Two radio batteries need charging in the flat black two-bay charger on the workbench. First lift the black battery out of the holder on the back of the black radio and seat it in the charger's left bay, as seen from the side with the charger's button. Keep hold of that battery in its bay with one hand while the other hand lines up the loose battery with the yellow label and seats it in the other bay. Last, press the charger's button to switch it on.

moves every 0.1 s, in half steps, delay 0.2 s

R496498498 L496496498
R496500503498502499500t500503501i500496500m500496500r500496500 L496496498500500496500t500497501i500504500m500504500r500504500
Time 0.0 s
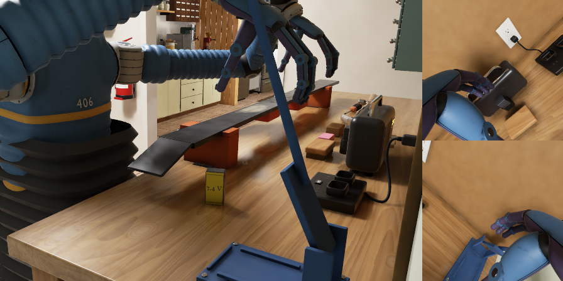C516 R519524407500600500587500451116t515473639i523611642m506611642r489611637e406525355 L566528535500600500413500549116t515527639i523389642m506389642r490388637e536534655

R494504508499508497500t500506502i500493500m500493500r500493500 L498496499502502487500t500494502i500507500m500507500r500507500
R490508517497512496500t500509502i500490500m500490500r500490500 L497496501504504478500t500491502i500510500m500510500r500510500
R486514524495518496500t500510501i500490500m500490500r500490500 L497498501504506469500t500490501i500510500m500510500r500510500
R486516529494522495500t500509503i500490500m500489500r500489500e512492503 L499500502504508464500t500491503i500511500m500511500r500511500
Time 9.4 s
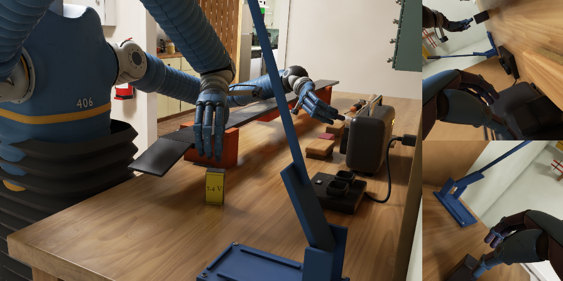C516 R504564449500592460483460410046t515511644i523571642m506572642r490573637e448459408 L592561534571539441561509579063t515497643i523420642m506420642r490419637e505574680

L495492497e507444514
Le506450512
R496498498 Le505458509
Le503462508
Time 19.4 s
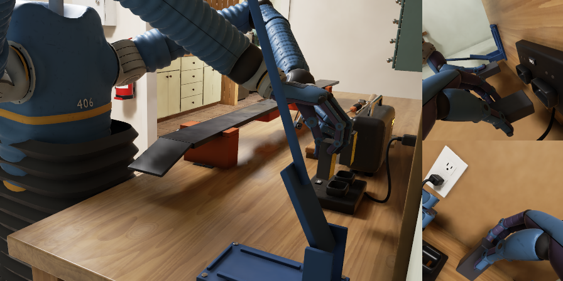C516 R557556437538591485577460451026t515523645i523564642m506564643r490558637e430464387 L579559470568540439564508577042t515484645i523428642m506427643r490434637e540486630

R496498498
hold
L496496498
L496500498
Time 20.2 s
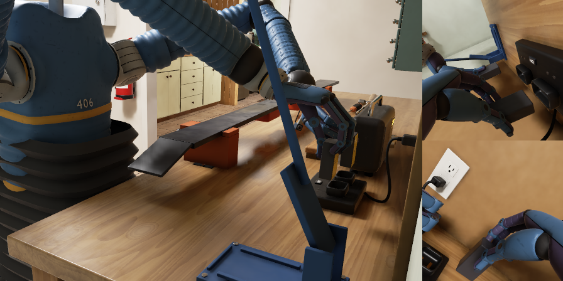C516 R558556437538591485578460452026t515523645i523564642m506564643r490558637e429465387 L579560469568539438564508576042t515484645i523428642m506427643r490434637e541487629

R508502515 L496528500
R520508532501498498500 L496524500
R533512547e554516530 L496514500
R539514554499498497500e562516538 L496502498
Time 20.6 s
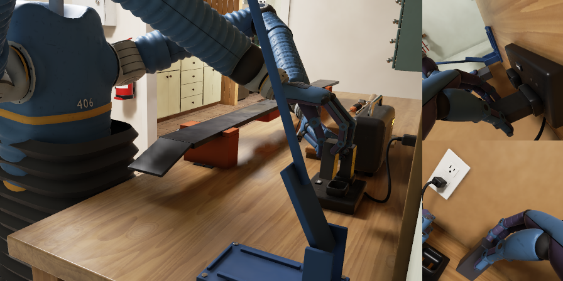C516 R559556438538591485578460452026t515523645i523564642m506564643r490558637e431465387 L579567469569538438565508576042t515484645i523428642m506427643r490434637e543492628

R534512549e556516536
R523510535e543516527
R511500519
R502498505501500498500
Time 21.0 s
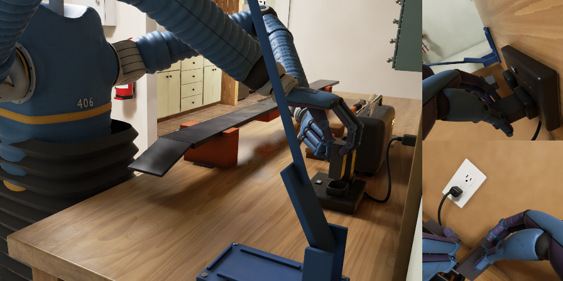C516 R567560448539591486578459453026t515523645i523564642m506564643r490558637e441468394 L579569469569538438565508576042t514484645i523428642m506427643r490434637e544493627

hold
hold
R496510498499498497500
R496522498
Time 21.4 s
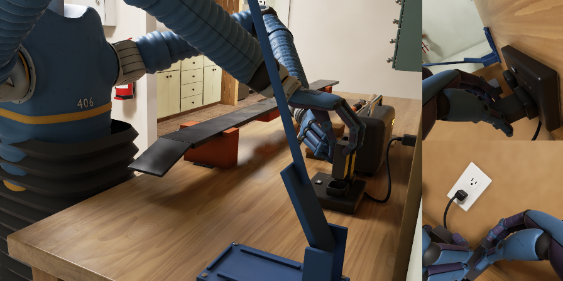C516 R569560451540591486578459453026t515523645i523564642m506564643r490558637e444468396 L579569469569538438565508576042t514484645i523428642m506427643r490434637e544493627

R496528498499500497500e517522501 Lt503486501
R498524499e518518504
R497524501e518520504
R498522499
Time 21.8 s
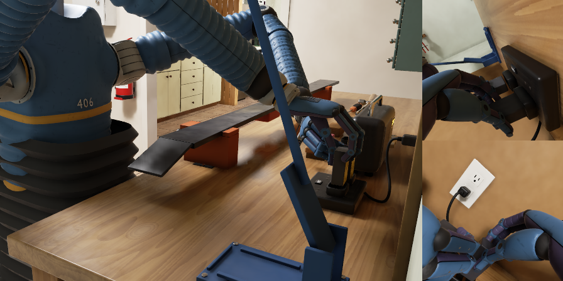C516 R569565451541590486578457454026t515523645i523564642m506564642r490558637e445471395 L579569469569538438565508576042t515484645i523428642m506427643r490434637e544493627

R496514498
hold
hold
hold
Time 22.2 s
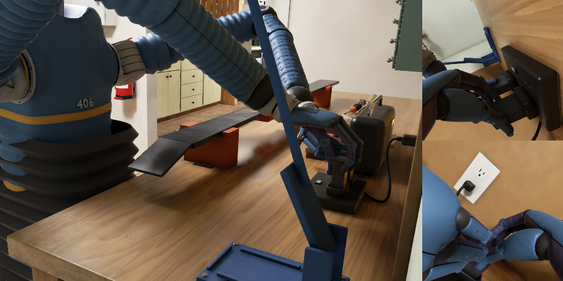C516 R569569451541590485578457454026t515523645i523564642m506564642r490558637e447474395 L579569469569538438565508576041t515484645i523428642m506428642r490434637e544493627

Rt501508500i499494498m500496498 Lt501493500i499506499m500504499
Rt500499500i500499500m500499500 Lt500501500i500501500m500501500
Ri500501500m500501500r500501500 Li500499500m500499500r500499500
hold
Rt500499500i500501500m500501500r500502500 Lt501500500i500499499m500499499r500498500
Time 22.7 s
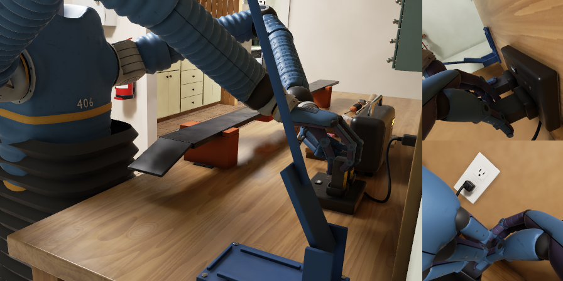C516 R569569451541590485578457454028t515521645i523565643m506565643r490558637e447474395 L579569469569538438565508576044t515486645i523427643m506427643r490434637e544493627

Ri500501500m500501500r500502500 Lt501501500i500499500m500499500r500498500
Rt500495500i500504500m500504500r500505500 Lt501504500i500496500m500496500r500496500
Rt500495500 Lt500504500
Ri500502500m500502500r500504500 Li500498500m500498500
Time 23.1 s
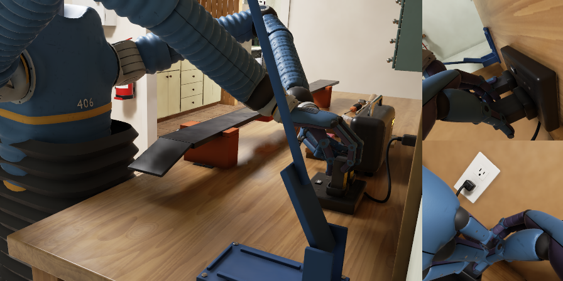C516 R569570451541590485578457454031t515520645i523567643m506567643r490561637e447474395 L579570469568538438565508576047t515487645i523425642m506425643r490432637e544493627

Rr500505500 Lt500503500i500501500m500501500r500496500
R498486499t500496499i500502499m500502499r500508500 L488492506t500502499r500494500
R498466499t500496499 L472482518t500502499
R496444500e488474506 L459468534
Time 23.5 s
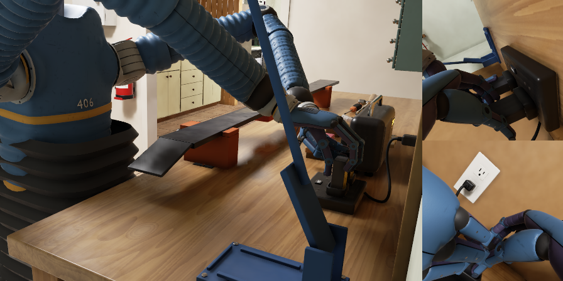C516 R569570451541590485578457454039t515515645i523569643m506569643r490567637e447474395 L579570469568538438565508576053t515491645i523423642m506423643r490427637e544493627

R492428503499500502500t500498500e482462509 L454458551
R479432516502500510500e482460514 L459450571t500504499i500497500m500497499r500496500
R458456537508500521500e485462517 L472446586t500508499i500493500m500493500r500493500
R442478552510500529500e491466520 L484442594t500510498i500490500m500491500r500491500
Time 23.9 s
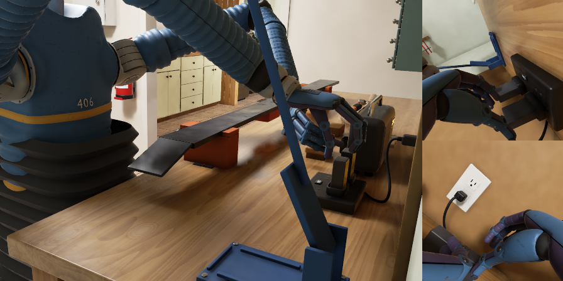C516 R568558451540590485578458454045t515512644i523572642m506572642r490572637e443468396 L571563478569538438565508576054t515493644i523424642m506423643r490423637e539487634

R434492559512500535500e497472521 L486442593m500493500
R432498558512500535500e501482516 L489450579t500504499
R433500552512500535500e504488515 L490460557
R444500544510500529500e507494512 L493474534r500499500
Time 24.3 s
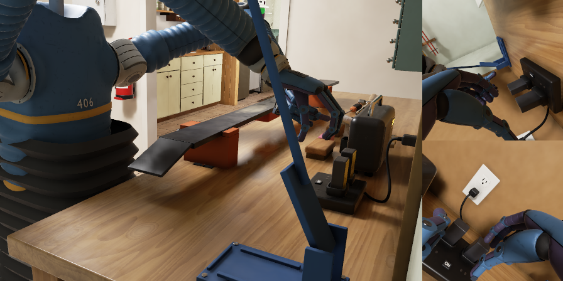C516 R555555463520598493585479452045t515511644i523572642m506572642r490572637e440460399 L567552498568538437565508576074t515502642i523414642m506414642r490414637e527490658

R458500533508500524500e510498511 L496488513
R473498520506500516500
hold
R495498502
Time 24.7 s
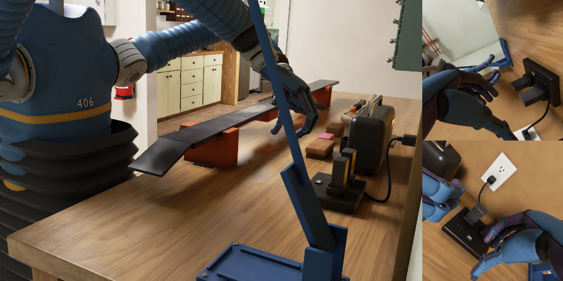C516 R544556472501600499587498451045t515511644i523572642m506572642r490572637e440457401 L567548504568538438565508576075t515503642i523413642m506413642r490413637e520493668

L496494500
hold
hold
hold
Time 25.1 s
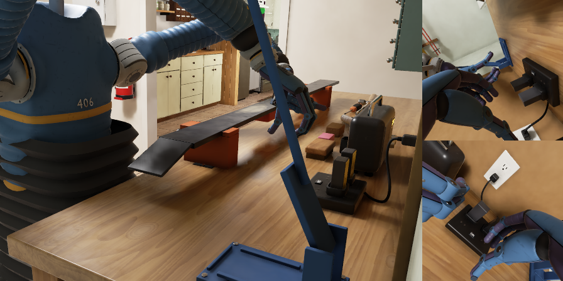C516 R543556473500600500587500451045t515511644i523572642m506572642r490572637e440457402 L567548504568538438565508576075t515503642i523413642m506413642r490413637e520493668

hold
R497498496
L495496497
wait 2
L496496498
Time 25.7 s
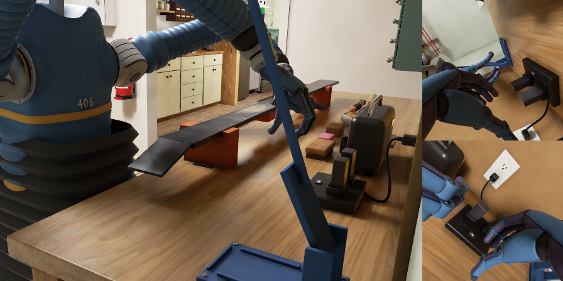C516 R543556472499600500587500451045t515511644i523572642m506572642r490572637e440457402 L567548504568538438565508576075t515503642i523413642m506413642r490413637e520493668

Ri500501500
Rt519510501i501514502m500506502r500501500
Rt551535491i502541499m500530507r499513502
Rt562563471i503571482m499564500r497539504
Rt539580452i502567471m498581480r495567491
Rt501572449i501539476m498559476r494566478
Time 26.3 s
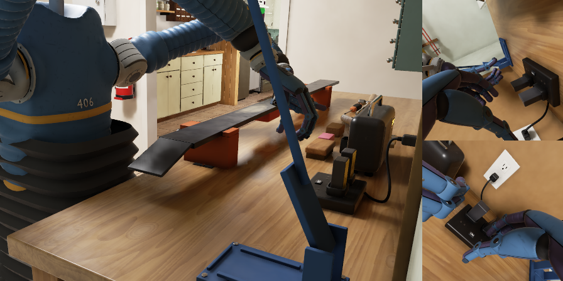C516 R543556472499600500587500451049t554533641i525602643m506592648r489581639e440457402 L567548504568538438565508576075t515503642i523413642m506413642r490413637e520493668

Rt488542468i500513489m499528482r495545474
Rt488516489i500507493m499510492r498513490
Rt496500503i501500501m500493505r500499501
Rt493491513i502488512m500434525r502468520
